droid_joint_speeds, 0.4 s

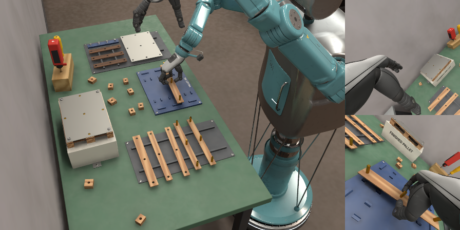R joints 87 56 -95 116 47 -57 66, 510 -202 38, -2 8 -100, 99 16 0, 14, tips 17 26 107, 18 65 109, 6 44 63. L joints 138 -2 -61 14 61 -96 14, 606 144 535, 7 0 -100, -100 0 -7, 96, tips 15 12 123, 21 -106 124, 4 -106 125. Torso joints 290. Base. Camera 732 961 1016, -14 -70 -70, -98 19 0

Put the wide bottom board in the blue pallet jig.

[-0.12, 0.03, -0.02, -0.20, -0.04, 0.22, -0.12, 1.00, 0.000, 0.000, 0.000, 0.000, 0.000, 0.000, 0.000, 0.000, 0.000, 0.00, 0.00, 0.00, 0.00, 0.00, 0.00, 0.00, 0.00, 0.000, 0.000, 0.000, 0.000, 0.000, 0.000, 0.000, 0.000, 0.000, 0.000, 0.000, 0.000, 0.000]
